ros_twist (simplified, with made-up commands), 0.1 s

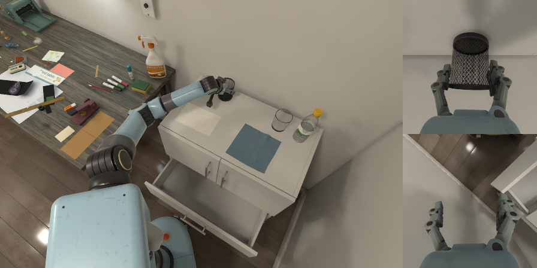R 492 -241 661, -13 0 -99, 0 100 0, 104. L 565 681 860, 55 45 -70, -63 77 -1, 77. Camera 251 -71 1746, 12 50 -86, 97 -23 0

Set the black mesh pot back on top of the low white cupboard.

right_twist: {linear: {x: 0.000, y: 0.000, z: 0.000}, angular: {x: 0.00, y: 0.00, z: 0.00}}
right_gripper: {position: 0.104}
left_twist: {linear: {x: 0.000, y: -0.008, z: -0.011}, angular: {x: 0.01, y: 0.08, z: 0.00}}
left_gripper: {position: 0.102}
